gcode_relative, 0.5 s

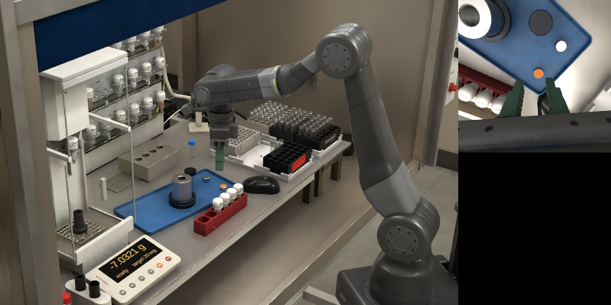R 396 -397 89, 1 0 -100, -32 -95 -1, 30. Camera 854 1290 1015, -24 -86 -46, -96 27 1

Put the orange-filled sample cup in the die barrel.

G91 G1 X-8.6 Y-2.7 Z-37.3
